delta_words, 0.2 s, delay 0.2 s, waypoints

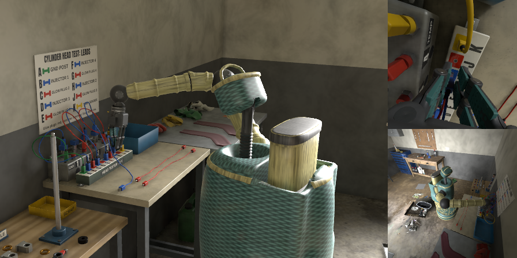R -342 673 2083, -6 99 -16, 93 0 -37, 15. Base. Camera 1561, 1 27 96, 100 -2 0

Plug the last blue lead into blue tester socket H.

R right 2 down 16 away 8 tipnear 9 tipleft 4 close 15 B500500500
